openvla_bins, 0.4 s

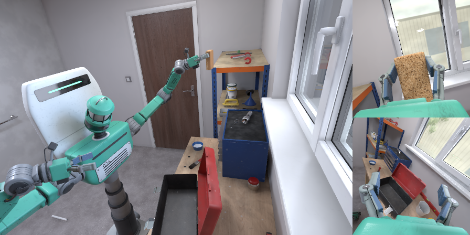R -299 154 699, 87 -19 45, 48 9 -88, 116. L 197 -379 1153, 80 -21 -56, -43 45 -78, 60. Base. Camera 950, -11 -90 -43

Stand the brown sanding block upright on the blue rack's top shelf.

128 128 128 128 128 128 255 128 128 127 128 128 128 111 108 219 138
